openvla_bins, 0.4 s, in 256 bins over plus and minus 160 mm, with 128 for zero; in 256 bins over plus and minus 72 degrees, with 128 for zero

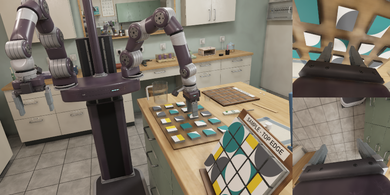R -417 45 789, 9 93 36, 97 -16 18, 94. L 241 73 1080, 18 91 37, -22 -33 92, 54. Base. Camera 515, -9 -93 -35

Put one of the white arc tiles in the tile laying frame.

128 128 128 128 128 128 255 130 137 130 127 128 129 106 128 128 128
